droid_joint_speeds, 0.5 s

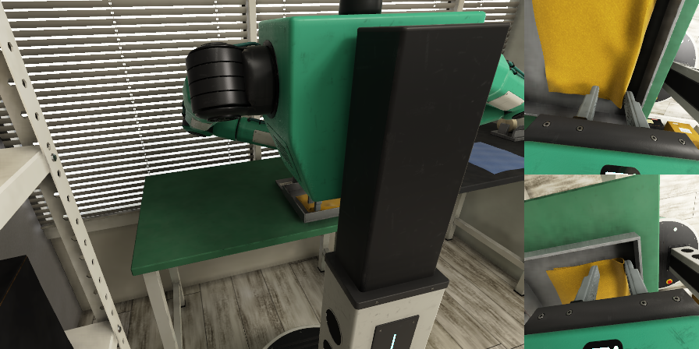R joints 45 68 -89 131 -131 72 -22, 324 -294 35, -1 0 -100, -100 -3 1, 40. L joints 68 7 -111 112 60 -77 25, 320 -57 37, 0 0 -100, -100 -5 0, 40. Torso joints 732. Base. Camera -468 299 580, 87 -20 -45, -24 -97 -3

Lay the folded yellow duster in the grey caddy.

[0.03, 0.03, 0.03, 0.05, 0.05, 0.04, 0.00, 0.63, 0.03, 0.00, 0.03, 0.05, 0.04, -0.04, 0.02, 0.63, 0.000, 0.000, 0.000, 0.000]
